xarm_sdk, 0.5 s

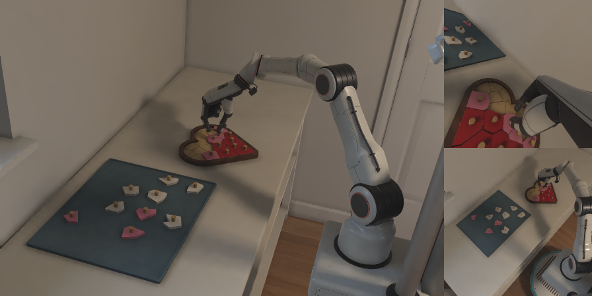R 664 -379 854, 2 2 -100, 96 27 3, 6, tips 22 49 177, 22 88 178, 9 63 92, -14 60 82, -31 59 74. Base. Camera 159 1271 1775, 24 -83 -50, -95 -31 7
arm.set_servo_cartesian([663.9, -379.0, 853.6, 178.3, -1.0, 105.9])
arm.set_gripper_position(35)
arm.move_thumb(21.8, 48.6, 177.1)
arm.move_index(22.1, 87.9, 178.3)
arm.move_middle(9.3, 63.0, 91.7)
arm.move_ring(-14.3, 60.1, 81.6)
arm.move_little(-31.0, 58.8, 73.8)
base.move(0.0, 0.0, 0.0)

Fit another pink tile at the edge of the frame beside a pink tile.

arm.set_servo_cartesian([672.1, -267.6, 872.7, 178.7, -0.4, 123.3])
arm.move_thumb(21.7, 47.1, 177.0)
arm.move_index(22.4, 86.5, 178.3)
arm.move_middle(8.4, 61.6, 103.8)
arm.move_ring(-14.2, 56.2, 90.6)
arm.move_little(-30.7, 56.9, 81.1)
base.move(0.1, 0.1, 0.0)
